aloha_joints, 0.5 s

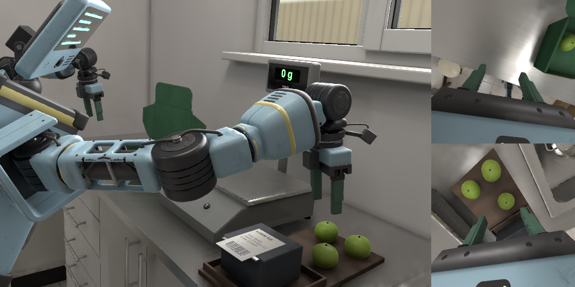R joints 145 72 -95 61 -96 104 -164, 481 -666 154, 9 -8 -99, -48 -88 3, 69. L joints 153 60 -99 116 -74 96 -125, 454 293 170, 17 0 -99, 0 -100 0, 69. Torso joints 380. Base. Camera -229 -1063 464, 67 70 -25, 73 -68 5
[2.666, 1.052, -1.726, 2.017, -1.294, 1.671, -2.175, 0.63, 2.526, 1.265, -1.666, 1.071, -1.676, 1.823, -2.865, 0.63, 0.380, 0.000, 0.000, 0.000]

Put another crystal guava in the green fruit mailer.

[2.667, 1.053, -1.726, 2.017, -1.294, 1.671, -2.175, 0.63, 2.424, 1.313, -1.678, 1.097, -1.665, 1.706, -2.867, 0.63, 0.380, 0.000, 0.000, 0.000]
